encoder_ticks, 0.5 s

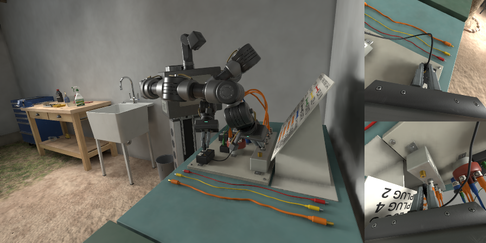R joints 93 -2 -102 39 -64 54 29, 614 52 930, -29 65 -71, -91 -41 0, 10. L joints 110 -14 -116 121 -60 -43 8, 444 -102 896, 57 -41 -71, -58 -82 0, 10. Torso joints 662. Base. Camera 1190 -440 1237, -92 30 -26, 33 94 -9
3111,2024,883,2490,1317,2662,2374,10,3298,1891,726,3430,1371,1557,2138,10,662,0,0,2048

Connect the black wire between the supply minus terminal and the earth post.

3108,2024,883,2490,1319,2660,2373,0,3294,1889,723,3428,1372,1554,2137,0,662,0,0,2048
